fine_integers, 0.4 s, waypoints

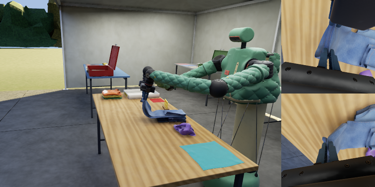R 895 -143 190, 20 17 -96, -96 21 -16, 7. L 913 -62 189, 12 -24 -96, -96 21 -17, 7. Base. Camera 1439 1424 644, -30 -92 -25, -95 30 3
89540,-14348,18992,-18217,22220,72,733,91349,-6208,18893,19013,-23967,4069,719,0,0,0

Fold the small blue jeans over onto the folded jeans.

85268,-13665,22020,-18076,21930,-472,469,86996,-5373,21954,19078,-24188,4730,641,-14,-18,-3
